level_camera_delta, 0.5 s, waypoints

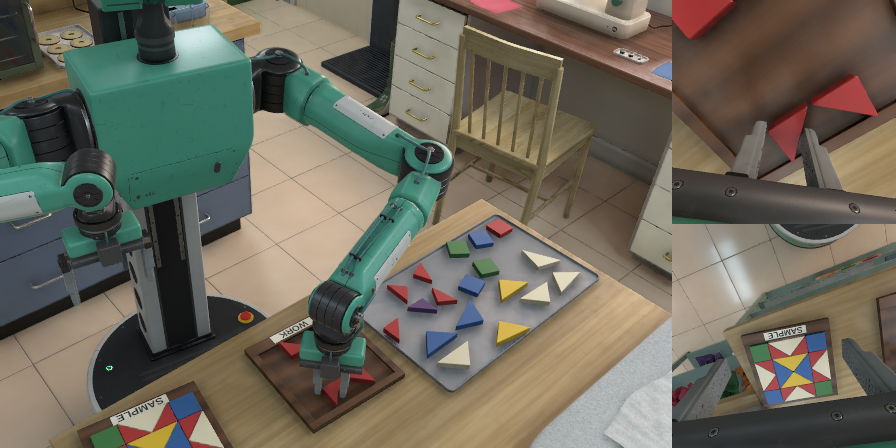R -335 811 855, 0 100 0, 86 0 50, 110. L 28 1046 843, -1 100 0, 99 1 -13, 35. Base. Camera 1853, 2 62 79, 100 -4 0

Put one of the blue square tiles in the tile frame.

R500500500 L503482504500500500500 B500500500
